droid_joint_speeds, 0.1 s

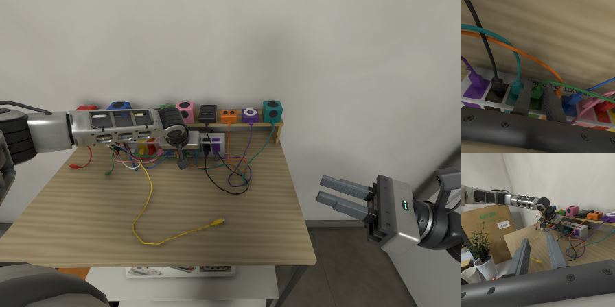R joints 35 49 -53 110 144 -40 93, 390 -25 217, 4 100 0, 100 -4 1, 29. L joints 63 62 -82 94 50 -62 68, 520 386 45, 41 20 -89, -44 90 0, 22. Torso joints 466. Base. Head 25 42. Camera 116 35 506, 67 31 -67, 42 -91 0

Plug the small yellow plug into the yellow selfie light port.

[0.00, -0.01, 0.00, -0.01, 0.00, 0.00, 0.00, 0.74, 0.08, 0.10, 0.06, 0.21, 0.08, -0.15, -0.05, 0.73, 0.001, 0.000, 0.000, 0.00, 0.00, 0.00]
